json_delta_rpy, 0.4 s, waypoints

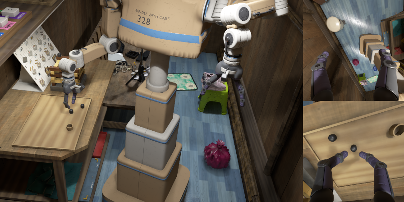R 252 -394 67, 0 0 -100, 100 8 0, 28, tips 0 -22 146, 0 22 146. L 400 394 467, 0 0 -100, 0 -100 0, 126, tips 0 75 146, 0 -74 147. Base. Camera 1413 493 1113, -77 -28 -57, -39 92 7

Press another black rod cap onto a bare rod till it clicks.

{"right": {"position": {"x": 0.9, "y": -1.7, "z": -6.0}, "thumb": {"thumb_x": 0.0, "thumb_y": 0.3, "thumb_z": -0.2}, "index": {"index_x": 0.0, "index_y": 0.1, "index_z": 0.0}}, "left": {"position": {"x": -0.1, "y": 0.1, "z": 0.0}}, "base": {"forward": -0.1, "left": 0.0, "turn_left": 0.0}}
